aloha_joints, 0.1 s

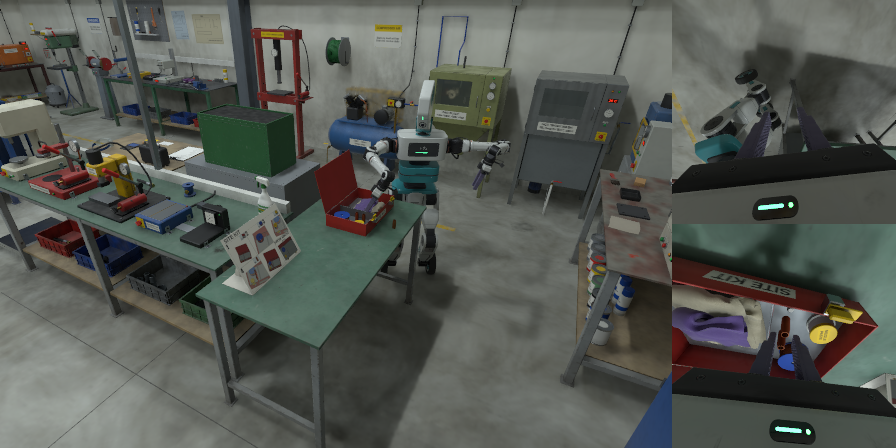R joints 98 27 -108 49 -95 102 132, 579 -379 106, -16 -41 -90, 93 -38 1, 29. L joints 95 86 -82 120 -67 94 -63, 328 322 150, -5 -29 -95, 99 -17 0, 50. Torso joints 323. Base. Camera 2701 -496 1219, -87 -3 -50, -3 100 0
[1.663, 1.506, -1.423, 2.100, -1.169, 1.640, -1.094, 0.39, 1.715, 0.463, -1.879, 0.860, -1.652, 1.777, 2.306, 0.23, 0.323, 0.000, 0.000, 0.000]

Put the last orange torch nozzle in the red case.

[1.663, 1.506, -1.423, 2.100, -1.169, 1.640, -1.094, 0.39, 1.719, 0.446, -1.802, 0.874, -1.587, 1.748, 2.354, 0.34, 0.323, 0.000, 0.000, 0.000]
